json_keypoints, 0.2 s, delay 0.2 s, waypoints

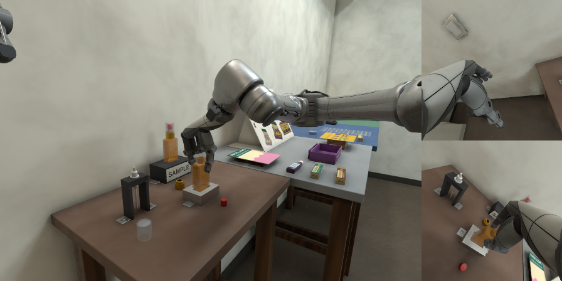R 583 -342 88, -6 -12 -99, 91 -41 0, 11, tips 15 30 134, 17 66 135, 7 48 68, -11 46 60. L 690 53 319, 0 0 -100, -100 0 0, 104, tips 9 10 133, 25 -112 135, 6 -113 135, -11 -113 131. Camera 446 204 292, 19 -95 -24, -98 -20 1
{"right": {"points": [590.1, -327.5, 207.0, 569.0, -335.6, 88.1, 597.7, -348.6, 88.1], "thumb": [15.1, 29.7, 134.0], "index": [16.8, 66.4, 135.3], "middle": [7.1, 48.3, 67.7], "ring": [-11.3, 46.3, 60.3]}, "left": {"points": [690.3, 52.9, 438.7, 628.1, 53.1, 318.8, 751.8, 53.3, 318.5], "thumb": [8.8, 9.9, 133.1], "index": [24.9, -112.4, 134.9], "middle": [6.5, -112.6, 135.3], "ring": [-11.3, -113.2, 131.3]}}

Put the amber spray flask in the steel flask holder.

{"right": {"points": [588.9, -327.9, 188.7, 573.5, -338.4, 69.8, 591.8, -346.5, 69.8], "thumb": [17.1, 46.3, 129.8], "index": [18.9, 51.0, 129.4], "middle": [7.0, 47.9, 68.1], "ring": [-11.3, 45.9, 60.6]}, "left": {"points": [690.7, 53.1, 438.8, 628.6, 53.2, 318.9, 752.3, 53.4, 318.7]}}
